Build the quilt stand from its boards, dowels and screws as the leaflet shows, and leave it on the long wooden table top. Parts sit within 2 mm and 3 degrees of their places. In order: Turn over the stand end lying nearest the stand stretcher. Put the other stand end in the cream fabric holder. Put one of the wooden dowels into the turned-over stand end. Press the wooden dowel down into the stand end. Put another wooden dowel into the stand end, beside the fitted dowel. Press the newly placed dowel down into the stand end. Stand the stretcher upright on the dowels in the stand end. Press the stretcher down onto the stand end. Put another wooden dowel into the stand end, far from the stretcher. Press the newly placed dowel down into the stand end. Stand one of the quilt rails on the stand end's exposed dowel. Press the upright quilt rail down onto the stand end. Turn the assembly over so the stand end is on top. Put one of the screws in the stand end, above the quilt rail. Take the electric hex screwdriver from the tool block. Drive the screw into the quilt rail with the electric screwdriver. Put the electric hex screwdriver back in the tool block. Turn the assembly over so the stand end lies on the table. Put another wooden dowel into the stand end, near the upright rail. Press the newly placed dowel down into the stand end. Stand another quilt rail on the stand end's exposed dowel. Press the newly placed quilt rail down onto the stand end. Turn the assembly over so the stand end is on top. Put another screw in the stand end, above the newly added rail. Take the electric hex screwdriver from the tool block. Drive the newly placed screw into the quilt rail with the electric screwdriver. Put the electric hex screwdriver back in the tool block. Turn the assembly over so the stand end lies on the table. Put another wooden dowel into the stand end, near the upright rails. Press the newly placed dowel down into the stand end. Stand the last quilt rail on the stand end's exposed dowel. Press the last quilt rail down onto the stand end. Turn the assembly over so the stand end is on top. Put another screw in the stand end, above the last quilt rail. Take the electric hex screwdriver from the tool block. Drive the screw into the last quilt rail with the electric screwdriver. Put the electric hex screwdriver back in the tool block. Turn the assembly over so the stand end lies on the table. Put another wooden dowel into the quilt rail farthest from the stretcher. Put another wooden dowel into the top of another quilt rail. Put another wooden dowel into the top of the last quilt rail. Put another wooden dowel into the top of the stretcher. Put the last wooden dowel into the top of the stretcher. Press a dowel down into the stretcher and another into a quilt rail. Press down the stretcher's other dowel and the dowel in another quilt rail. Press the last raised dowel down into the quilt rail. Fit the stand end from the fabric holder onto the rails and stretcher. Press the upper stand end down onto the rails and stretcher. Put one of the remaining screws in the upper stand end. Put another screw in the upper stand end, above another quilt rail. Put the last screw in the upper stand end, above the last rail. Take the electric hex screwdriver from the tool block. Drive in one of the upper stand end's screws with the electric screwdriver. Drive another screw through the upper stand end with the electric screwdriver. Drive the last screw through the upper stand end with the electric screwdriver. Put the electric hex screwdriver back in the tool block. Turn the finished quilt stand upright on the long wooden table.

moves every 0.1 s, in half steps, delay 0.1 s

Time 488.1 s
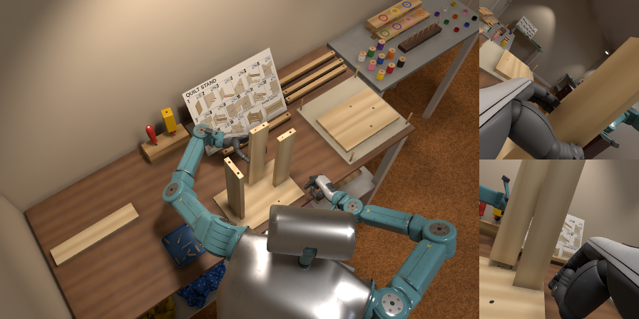C559 R561867439445579528479455587000t521544581i517548624m506544574e648811368 L513841460561501421421496439064t516492624i521413625m504413626e447836415

L500498502
hold
L502498500
L502496498
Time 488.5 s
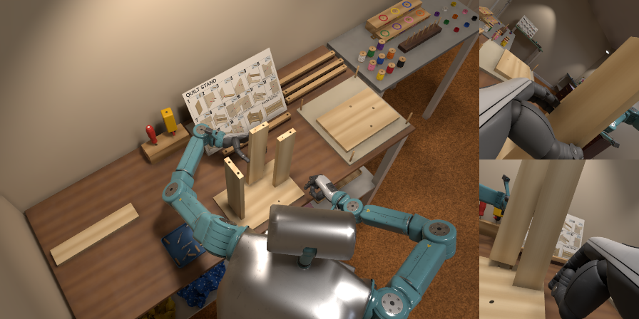C559 R561867439445579527479455587000t521544581i517548624m506544574e648811368 L513841460561501421421495439064t516492624i521413625m504413626e447836415

L500500498
L500502498
L500504498
L500504500
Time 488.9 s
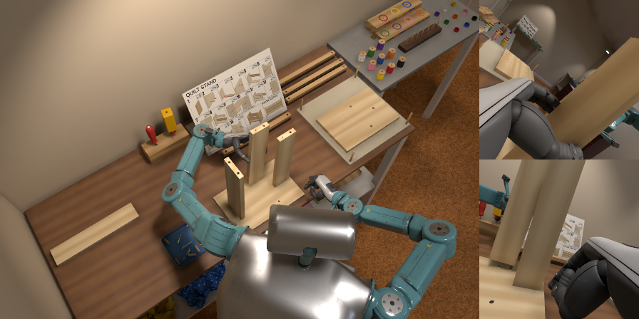C559 R561867439445579528479455587000t521544581i517548624m506544574e648811368 L513841460561501421421495439064t515492624i520413625m504413626e447836414

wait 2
L500502500
L498500500
Lt502459490i500527496
L496498502
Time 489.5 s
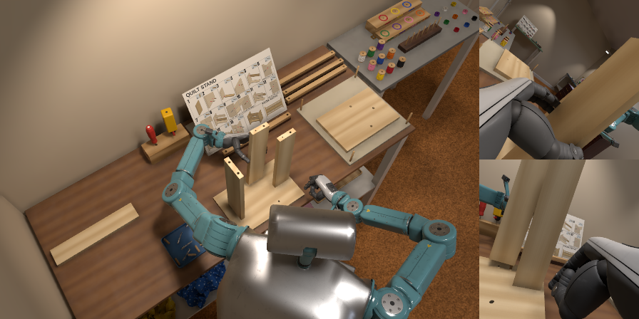C559 R561867439445579527479455587000t521544581i517548624m506544574e648811368 L513841460561501421421495439064t515492624i521413625m504413626e447836414

hold
L500502502
hold
L502504500
